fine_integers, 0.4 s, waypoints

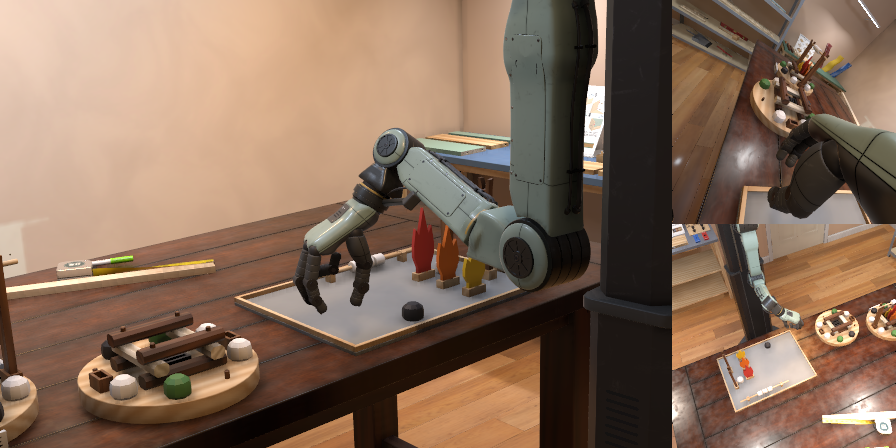R 441 48 1003, 0 -1 -100, 53 85 -1, 42, tips 19 25 148, 31 86 150, 9 86 150, -13 49 79. Base. Camera -618 1059 1504, 70 -67 -25, -70 -71 -5
44137,4818,100336,8601,30212,-166,4153,1888,2545,14818,3111,8604,14983,856,8611,14985,-1327,4858,7935,0,0,0

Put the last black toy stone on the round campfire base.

43798,-11279,98991,13781,28248,-21,4139,1909,2551,14825,3108,8608,14981,851,8583,14981,-1325,4866,7859,1,1,0
